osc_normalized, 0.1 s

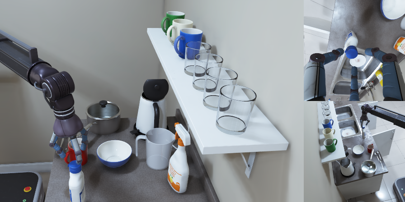R 628 -723 1161, 12 -2 -99, 98 -14 12, 61, tips 0 -38 147, 33 19 147, -33 19 147. Camera 728 -1515 1801, 16 86 -49, 99 -15 6

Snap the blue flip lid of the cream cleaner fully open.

[-0.001, -0.005, 0.001, 0.002, 0.002, -0.011, 0.14, 0.000, 0.000, 0.000, 0.000, 0.000, 0.000, 0.000, 0.000, 0.000]
